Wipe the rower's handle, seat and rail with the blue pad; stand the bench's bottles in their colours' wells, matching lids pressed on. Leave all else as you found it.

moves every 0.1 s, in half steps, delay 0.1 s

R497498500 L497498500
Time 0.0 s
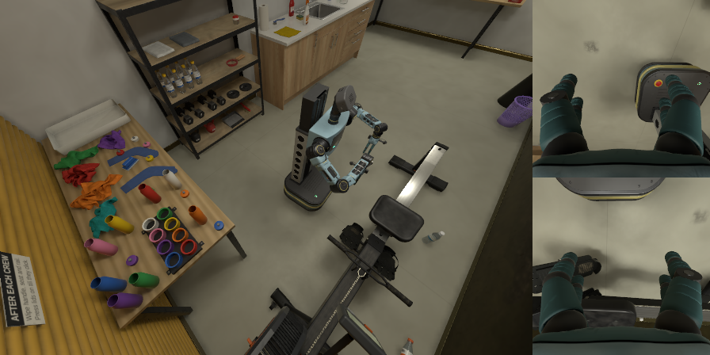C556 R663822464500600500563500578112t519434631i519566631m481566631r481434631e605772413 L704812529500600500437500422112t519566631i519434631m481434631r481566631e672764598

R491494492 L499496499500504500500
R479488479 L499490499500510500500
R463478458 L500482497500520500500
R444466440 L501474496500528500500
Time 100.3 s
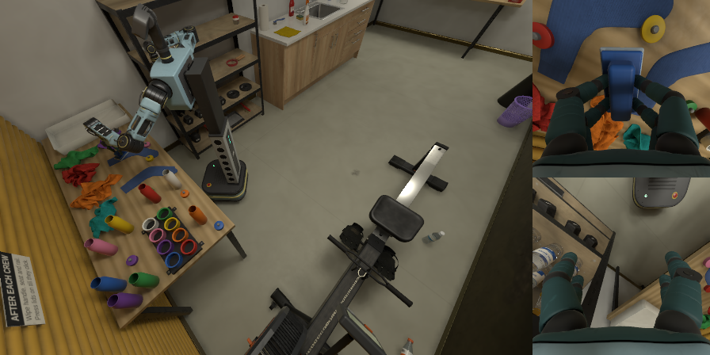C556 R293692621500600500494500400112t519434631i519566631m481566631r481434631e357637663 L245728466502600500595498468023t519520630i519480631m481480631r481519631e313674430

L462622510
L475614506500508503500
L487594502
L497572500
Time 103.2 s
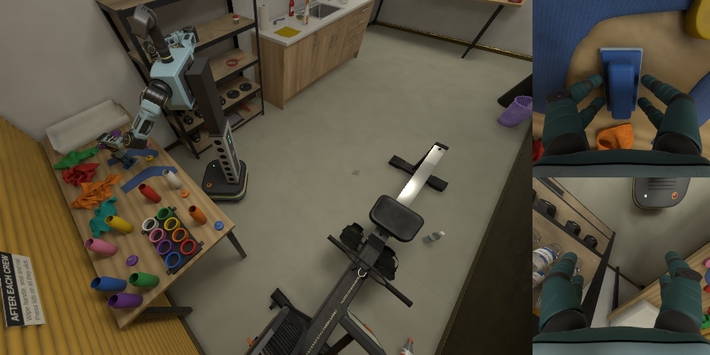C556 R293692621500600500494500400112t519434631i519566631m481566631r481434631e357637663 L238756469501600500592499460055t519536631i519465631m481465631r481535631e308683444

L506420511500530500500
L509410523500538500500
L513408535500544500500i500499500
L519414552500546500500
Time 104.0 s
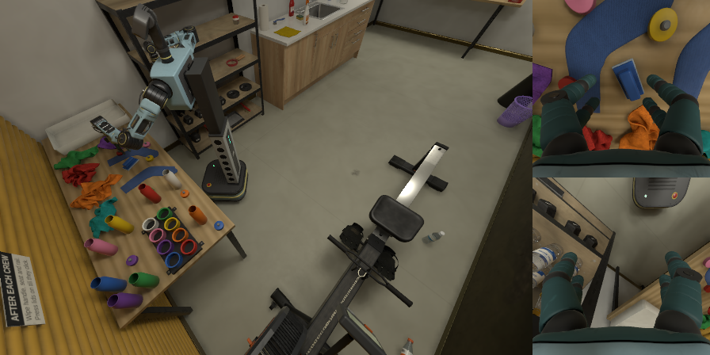C556 R293692621500600500494500400112t519434631i519566631m481566631r481434631e357637663 L242732481500600499567500425065t519541632i519459631m481460631r481540631e307678439

L536472611500548500500
L536486611500548500500
L536502603500548500500
L532520590501548499500
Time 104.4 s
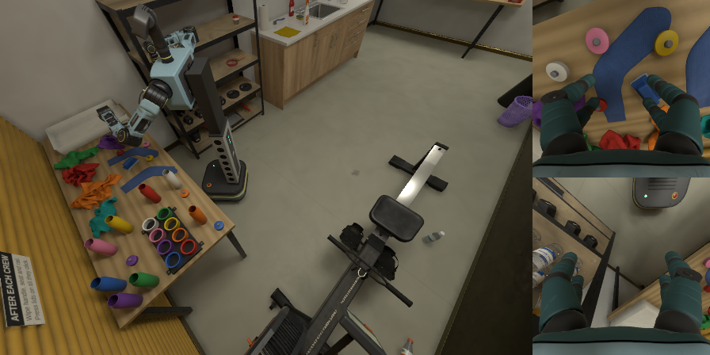C556 R293692621500600500494500400112t519434631i519566631m481566631r481434631e357637663 L246728497500600499548499412065t519541632i519459631m481460631r481540631e303679445

L526536576501548499500
L520554562501548499500
L516570549501546501500
L514580534501544501500
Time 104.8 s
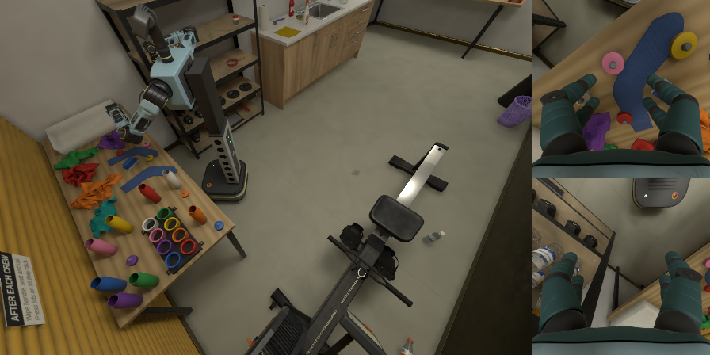C556 R293692621500600500494500400112t519434631i519566631m481566631r481434631e357637663 L250733510501600499523499403065t519541632i519459631m481460631r481540631e300681453

L510582521501540501500
L507572510501532501500
L506558503501524501500
L503538500
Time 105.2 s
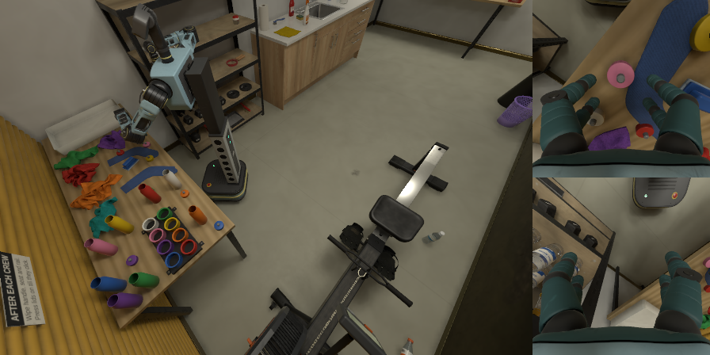C556 R293692621500600500494500400112t519434631i519566631m481566631r481434631e357637663 L252747515500600499499499400065t519541632i519459631m481460631r481540631e301684457

hold
hold
hold
hold
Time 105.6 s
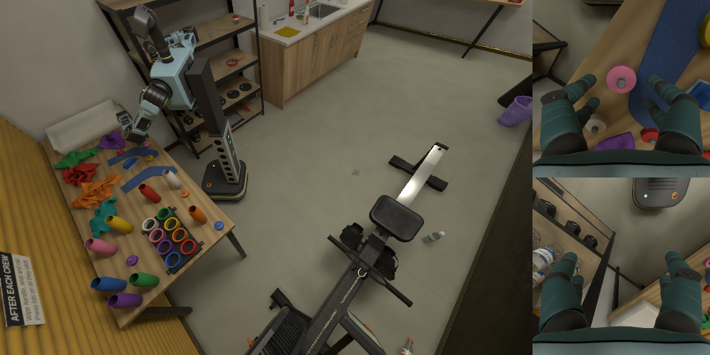C556 R293692621500600500494500400112t519434631i519566631m481566631r481434631e357637663 L252750515500600499495499400065t519541632i519459631m481460631r481540631e301685458

L501510496t500496500i500505500m500505500r500495500
L501524496
L500540497t500496500m500505500r500495500
L501548499t500496500i500505500m500505500r500495500
L501546499t500495500i500505500m500505500r500495500
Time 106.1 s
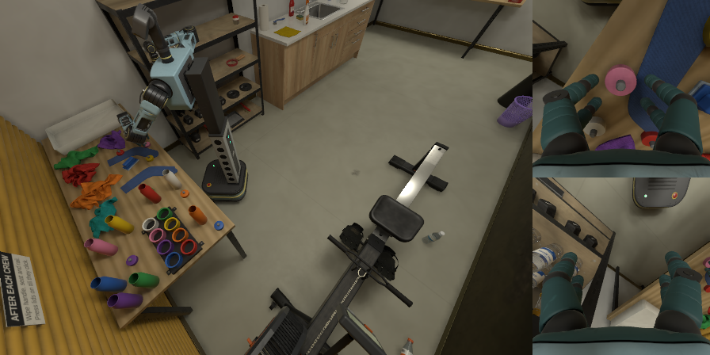C556 R293692621500600500494500400112t519434631i519566631m481566631r481434631e357637663 L252754515500600500495499400058t519537632i519463631m481464631r481536631e302686458

L500538497t500495500i500505500m500505500r500495500
L501524499t500495500i500505500m500505500r500495500
L501512499t500495500i500505500m500505500r500495500
L503504497500500500500t500494500i500505500m500505500r500495500
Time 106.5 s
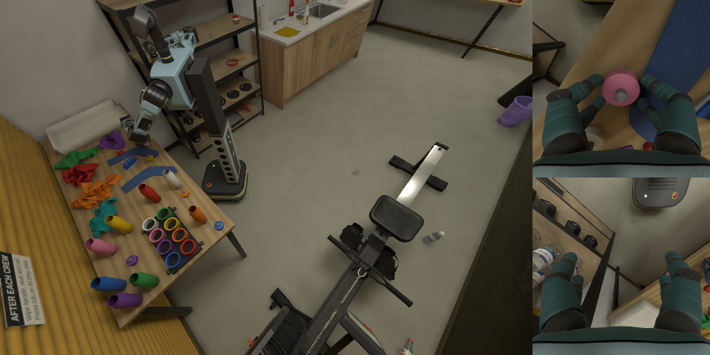C556 R293692621500600500494500400112t519434631i519566631m481566631r481434631e357637663 L252760515500600499495499400047t519532632i519468631m481469631r481531631e303687460

Lt500494500i500505500m500505500r500495500
Lt500499500i500502500m500502500r500495500
Lt500494498i500509498m500509498r500492498
Lt500482494i500527491m500527491r500475491
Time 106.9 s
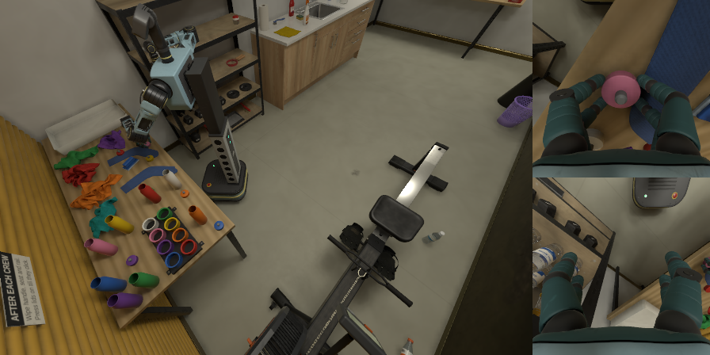C556 R293692621500600500494500400112t519434631i519566631m481566631r481434631e357637663 L252761515500600499495499400040t519528632i519471632m481472631r481528631e303687461

Lt500472488i500541480m500540480r500461481
L501496499t500478492i500534486m500533486r500468487
L501480499
L501458499
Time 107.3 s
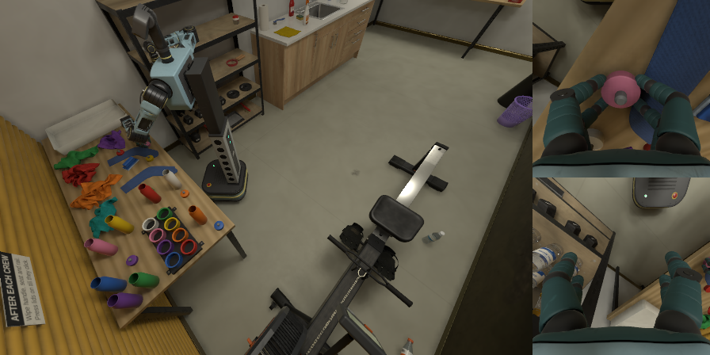C556 R293692621500600500494500400112t519434631i519566631m481566631r481434631e357637663 L252761515500600499495499400035t519525630i519474631m481474631r481525631e303687461

L501426499e486478477
L501400499
L501376499t499477491i500537482m500536483r500465483
L501364499t499474489i500541479m500540479r500462480
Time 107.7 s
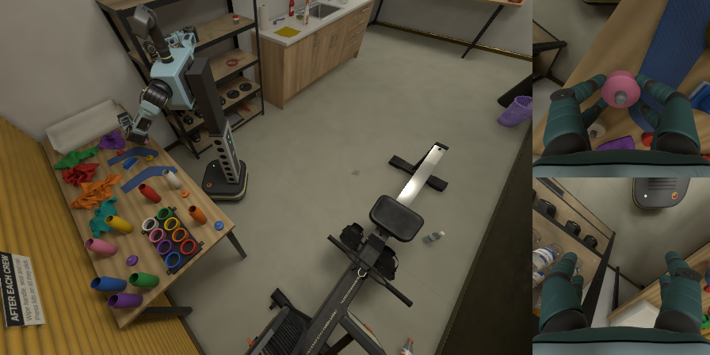C556 R293692621500600500494500400112t519434631i519566631m481566631r481434631e357637663 L252751515500600499495499400035t520525630i519473631m481474631r481525631e301685457

L503364497t499471488i500544476m500543476r500458477
L503374497
L503398497t499472488i500544475r500459477
L501422499
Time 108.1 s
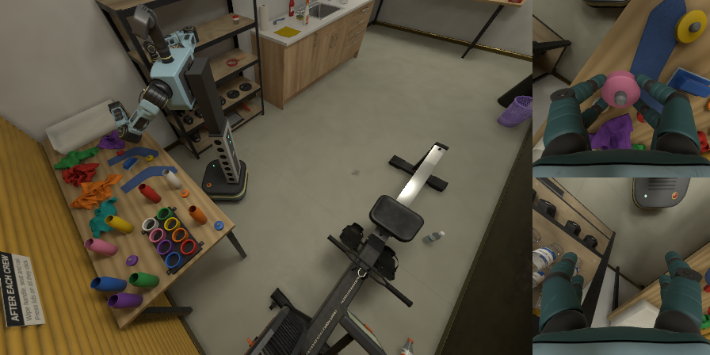C556 R293692621500600500494500400112t519434631i519566631m481566631r481434631e357637663 L252731515499600500495500400034t520524630i519474631m481475631r481524630e298679454

L501452499
hold
L501490499t498477492i501537483m501536483r501466484
Lt498480493i501532486m501531486r501470487
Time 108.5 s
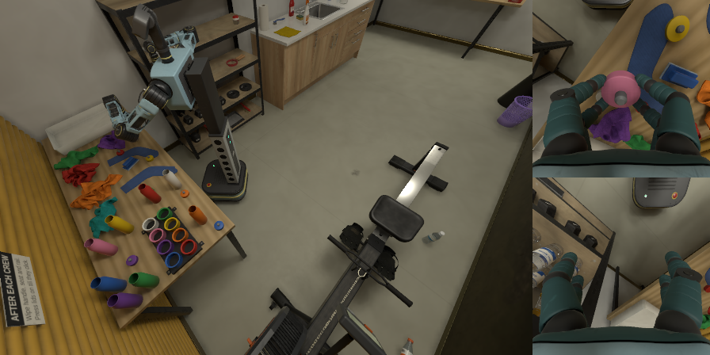C556 R293692621500600500494500400112t519434631i519566631m481566631r481434631e357637663 L252721515500600499495499400034t520524630i519474631m481475631r481524630e296677453

Li501533486m501531486r501470487
Li501533486m501532486r501470487
hold
B502505506
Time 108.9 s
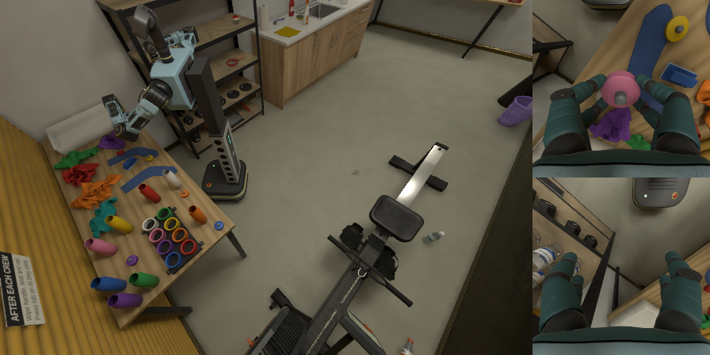C556 R293692621500600500494500400112t519434631i519566631m481566631r481434631e357637663 L252721515500600499495499400035t519525630i519474631m481474631r481524630e296676454

B506514515
B510524526
B513534536
B516543546
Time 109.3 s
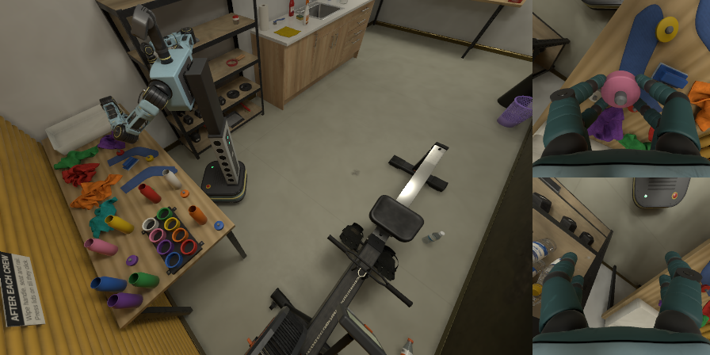C556 R288693614500600499499499400112t519434631i519566631m481566631r481434631e349637657 L251720506500600499499499400035t519525630i519473631m481474631r481524630e297676445

B519550553
B520555559
B521559563
B522562566
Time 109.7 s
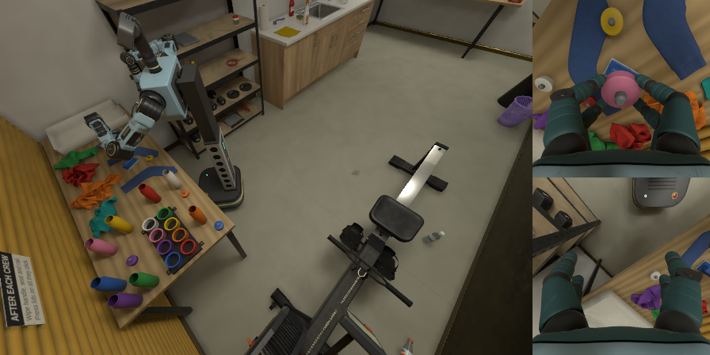C556 R270692583500600500512500401112t519434631i519566631m481566631r481434631e322637631 L248721471500600499512499401035t519525630i519473631m481474631r481524630e304676414

Lt499480494i501533486m501532486r501470487 B523563568
Li501533486m501532486r501470487 B522562567
Li501533486m501532486r501470487 B521560564
Li501533486m501532486r501470487 B520556559
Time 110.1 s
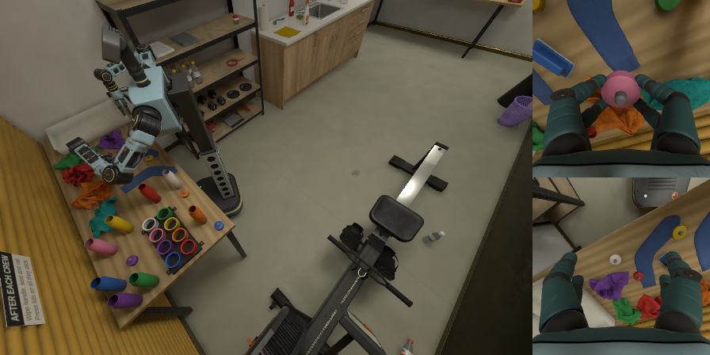C556 R251692529500600500534500406112t519434631i519566631m481566631r481434631e294637593 L254721415500600500534499406035t519525630i519474631m481474631r481524631e319676376

Li501533486m501532486r501470487 B518549553
Li501533486m501532486r501470487 B516541545
Li501533486m501532486r501470487 B513533536
Li501533486m501532486r501470487 B509524526
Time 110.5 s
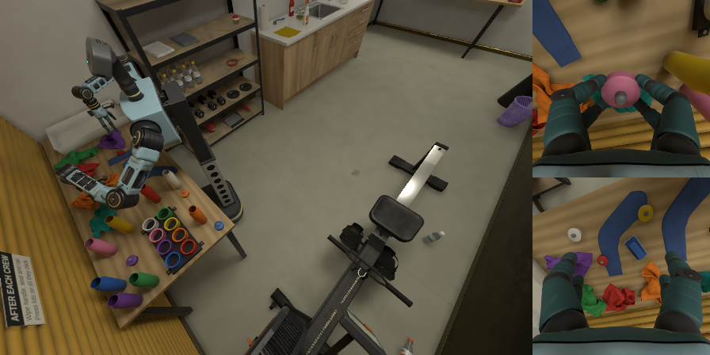C556 R245692487500600501549501413112t519434631i519566631m481566631r481434631e277637558 L267721375500600500549500413035t519525630i519474631m481475631r481524631e337676348

Li502533486m502532486r502470487 B506514515
Li502533486m502532486r502470487 B502505506
Li502533486m502532486r502470487
Li502533486m502532486r502470487
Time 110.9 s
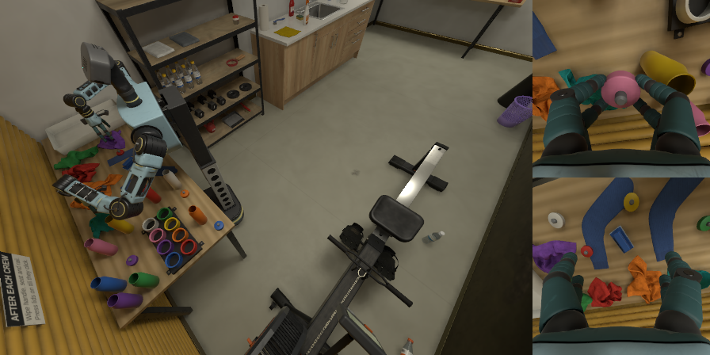C556 R245692473500600501553500415112t519434631i519566631m481566631r481434631e273637546 L273721363500600500554500416035t519525630i519474631m481475631r481524631e344676340

Li502533486m502532486r502470487
Li502533486m502532486r502470487
Li502533486m502532486r502470487
Li502533486m502532486r502470487
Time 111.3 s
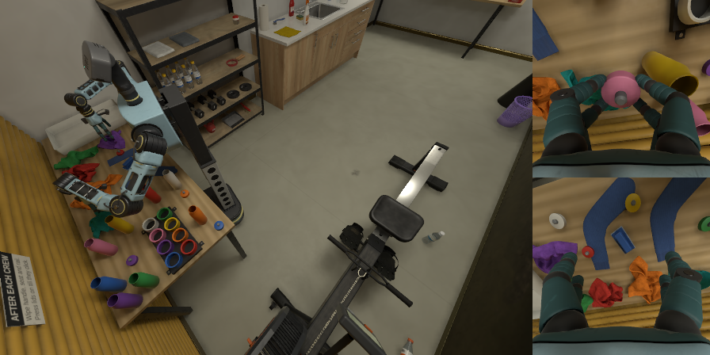C556 R244692475500600500553500415112t519434631i519566631m481566631r481434631e272637546 L272721364500600499554499416035t519525630i519474631m481475631r481524631e344676340

Li502533486m502532486r502470487
Li502533486m502532486r502470487
Li502533486m502532486r502470487
Li502533486m502532486r502470487
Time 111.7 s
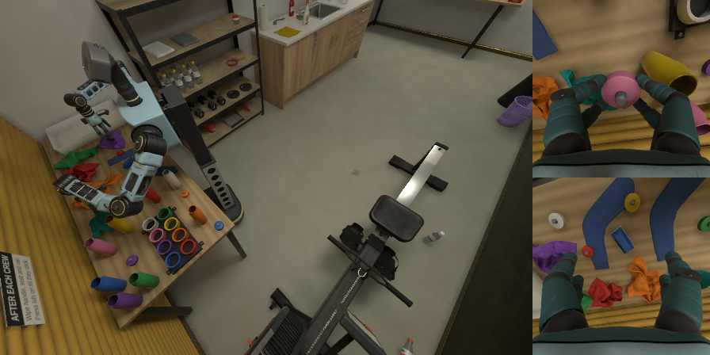C556 R244692475500600500553500415112t519434631i519566631m481566631r481434631e272637546 L272721364500600499554499416035t519525630i519474631m481475631r481524631e344676340

Li502533486m502532486r502470487
Li502533486m502532486r502470487
Li502533486m502532486r502470487
L503488494i502533486m502532486r502470487
L503476486i502533486m502532486r502469487
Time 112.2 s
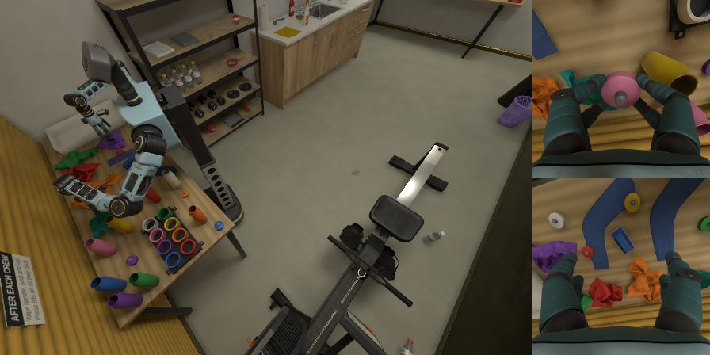C556 R244692475500600500553500415112t519434631i519566631m481566631r481434631e272637546 L272721364500600499554499416035t519525630i519474631m481475631r481524631e344676340

L501462465i502533486m502532486r502469487
L501456439i502533486m502532486r502469487
L501456411i502533486m502532486r502469487
L501460391i502533486m502532486r502469487
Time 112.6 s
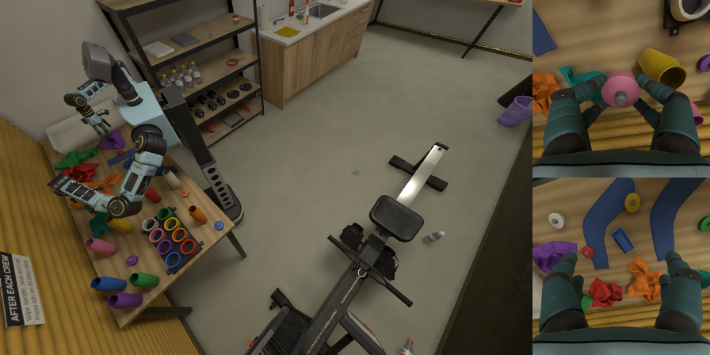C556 R244692475500600500553500415112t519434631i519566631m481566631r481434631e272637546 L272716360500600499554499416035t519525630i519474631m481475631r481525631e344674338

L502464378t498480494i502533486m502532486r502469487
L500468371i502533485m502532486r502469486
L500470368i502534485m502533485r502468486
L500472368t499476491i502538481m502537481r502464482
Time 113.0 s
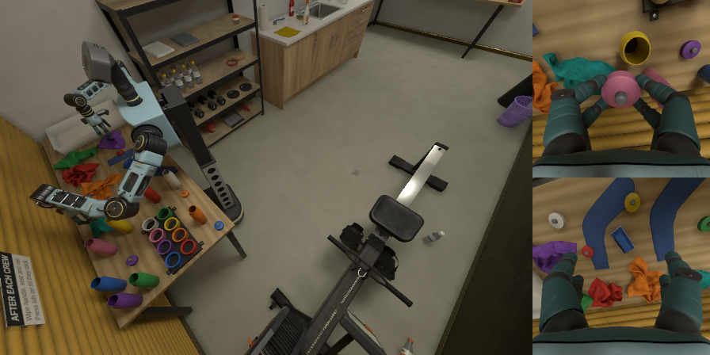C556 R244692475500600500553500415112t519434631i519566631m481566631r481434631e272637546 L272710342500600500554500416035t519525631i519474631m481474631r481525631e347669334

L501474377t499473490i502541478m502541478r502460479
L501478388t499471488i502543475m502543475r502458476
L502484409i502543475m502543475r502458476
L501490431i502543475m502543475r502458476
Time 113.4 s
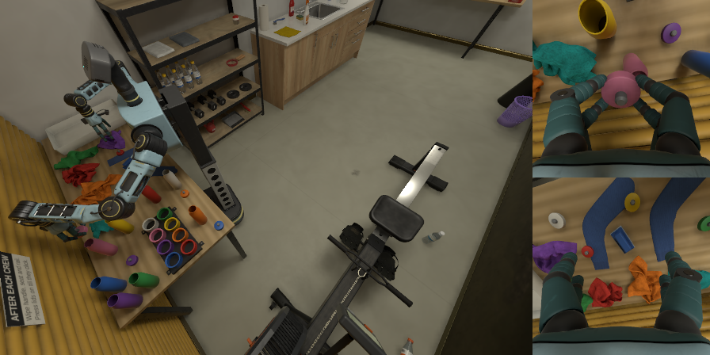C556 R244692475500600500553500415112t519434631i519566631m481566631r481434631e273637546 L271707322501600500554500416034t519525630i519474631m481475631r481524631e346664332

L501496456i502543476m502543476r502458476
Li502543476m502543476r502458476
Li502543476m502543476r502458476
Lt499472489i502543476m502543476r502458476
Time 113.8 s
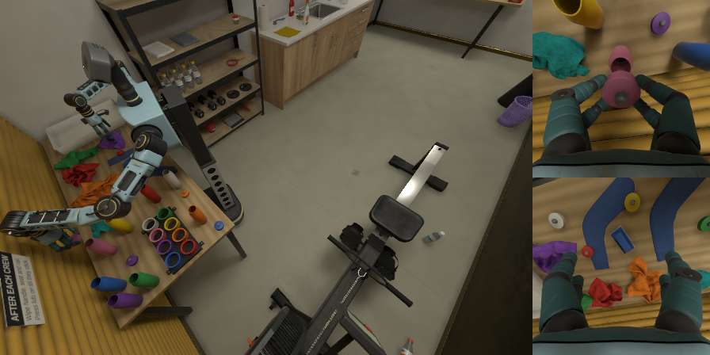C556 R244692475500600500553500415112t519434631i519566631m481566631r481434631e273637546 L271705313500600500553500416034t519525630i519474630m481475631r481524631e345661331

Li502543476m502543476r502458476
Li502543476m502543476r502458476
Lt499476491i502538480m502538480r502462480
Lt499481494i503532486m503532486r503469486
Li503532486m503532486r503469486
Li503532486m503532486r503469486
Li503532486m503532486r503469486
L507512504i503532486m503532486r503469486
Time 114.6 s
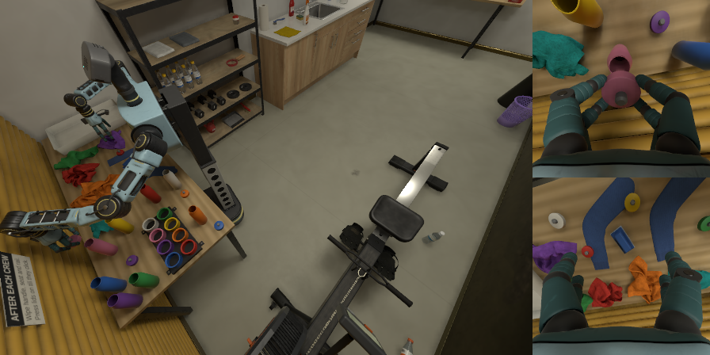C556 R244692475500600500553500415112t519434631i519566631m481566631r481434631e273637546 L271705313500600499554499416035t519525631i519474630m481475631r481525631e345661331

L511528508i503532486m503532486r503469486
L516544513i503532486m503532486r503469486
L517554514i503532486m503532486r503469486
L514554511i503532486m503532486r503469486
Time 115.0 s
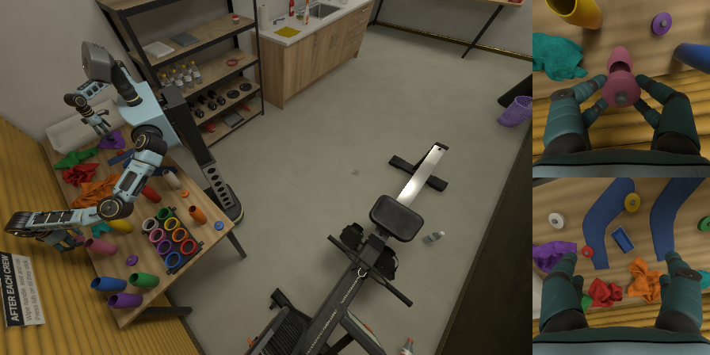C556 R244692475500600500553500415112t519434631i519566631m481566631r481434631e273637546 L272710314500600499554499416035t519525631i519474630m481475631r481525631e346663331

L510550507i503532486m503532486r503469486
L507544504i503532486m503532486r503469486
L504540501i503532486m503532486r503469486
L504536501i503532486m503532486r503468486
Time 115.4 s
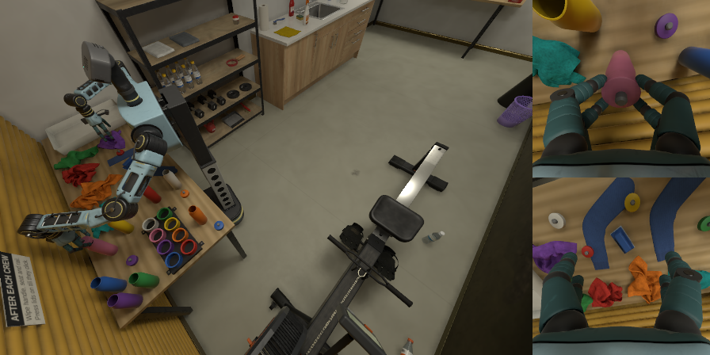C556 R244692475500600500553500415112t519434631i519566631m481566631r481434631e273637546 L273717315500600499554499416035t519525631i519474630m481475631r481525631e348666332

L504534501i503532486m503532486r503468486
L503532500i503532486m503532486r503468486
L501532501i503532486m503532486r503469486
L503528500t499478492i503535483m503535483r503465483
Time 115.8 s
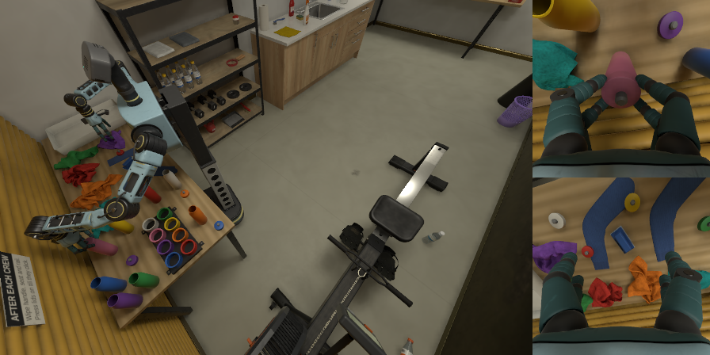C556 R245692475500600500553500415112t519434631i519566631m481566631r481434631e272637546 L273723315500600499554499416035t519525631i519474630m481475631r481525631e348668333

L503526500t499475491i503539480m503538480r503462480
Lt500471487i500542478m500541478r500459477
Li500542477m500541477r500458476
Lt499471487
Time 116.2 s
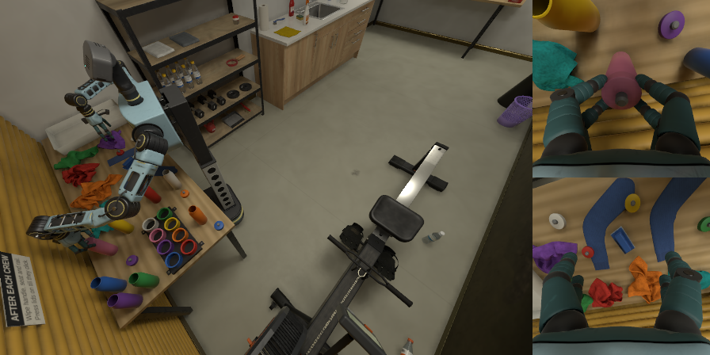C556 R245692475500600500553500415112t519434631i519566631m481566631r481434631e272637546 L273723315500600499553499415033t520525630i519475630m481476630r481524630e348669333

Lr500459477
hold
L506508500
L508490500
L528466505
L557440514
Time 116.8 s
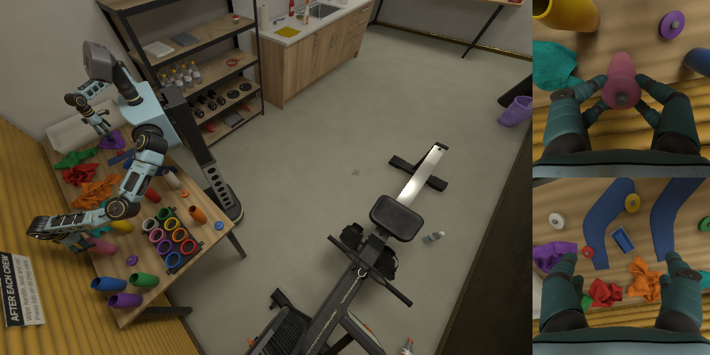C556 R244692475500600500553500415112t519434631i519566631m481566631r481434631e272637546 L274723315500600499553500415033t520524630i519475630m481476630r481524630e348669333

L589424523t499474490i500539481m500537481r500462481e590480463
L616424530t499472488i500542478m500540478r500459478
L632436534i500542477m500541477r500459477
L639446536
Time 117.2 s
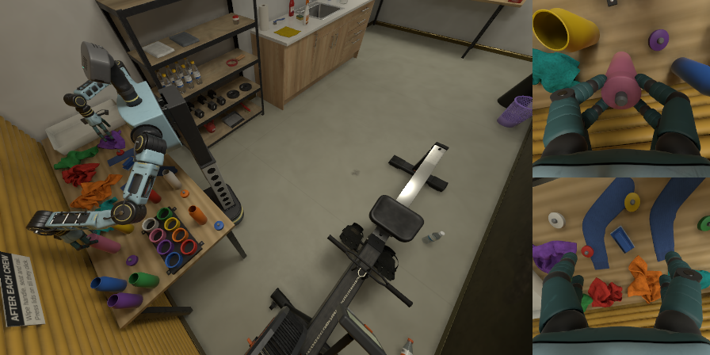C556 R244692475500600500553500415112t519434631i519566631m481566631r481434631e273637546 L284714318499600499554499416033t520524630i519475630m481476630r481524630e361667328

L642456536
L645460539
L646464540
L649468540
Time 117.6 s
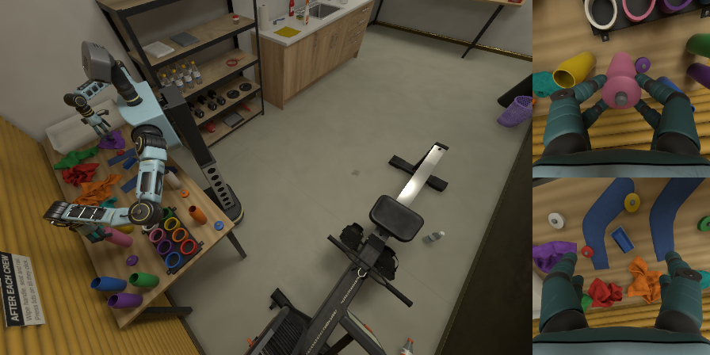C556 R244692474500600500553500415112t519434631i519566631m481566631r481434631e272637546 L306707323499600499554499416033t520524630i519475630m481476630r481524630e382661325

L642474539
L632482537
L606494532
L578508523
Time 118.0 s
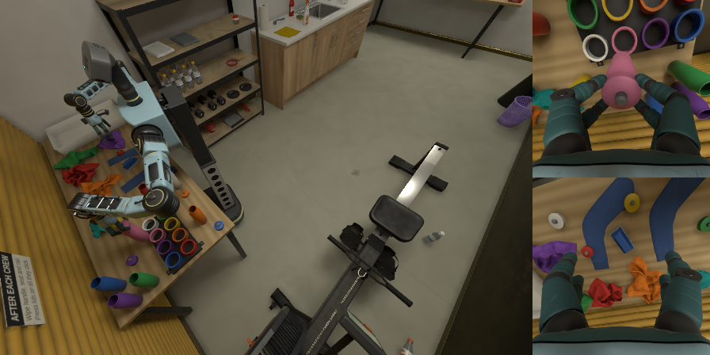C556 R245692475500600500553500415112t519434631i519566631m481566631r481434631e272637546 L328703328499600498554499416033t520524630i519475630m481476630r481524630e404642328

L548512517
L526508508
hold
hold
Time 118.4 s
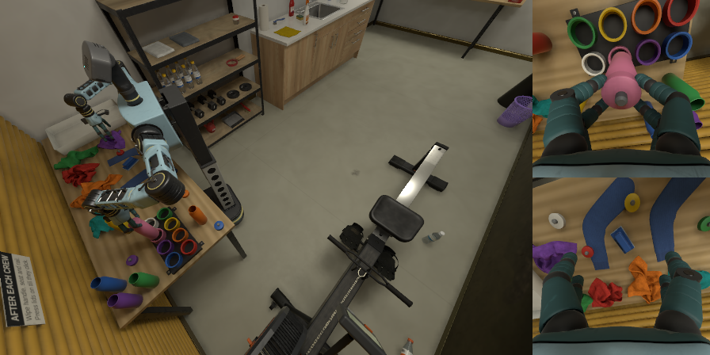C556 R244692475500600500553500415112t519434631i519566631m481566631r481434631e272637546 L337704331500600499553499416033t520524630i519475630m481476630r481524630e411630333

hold
hold
L499512504
L494528506
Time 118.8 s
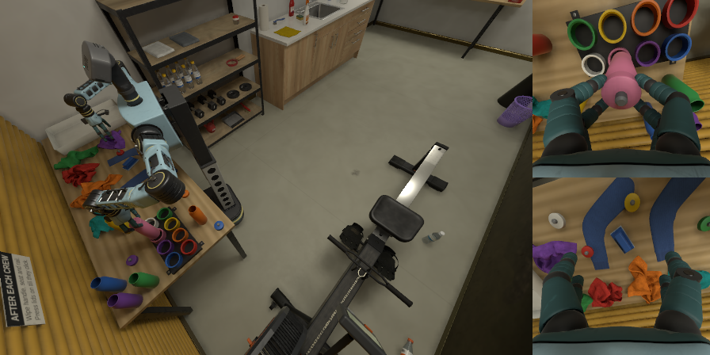C556 R245692475500600500553500415112t519434631i519566631m481566631r481434631e272637546 L338704331500600499554499416033t520524630i519475630m481476630r481524630e412629333

L494544506
L497552506
L499554504
L501552504
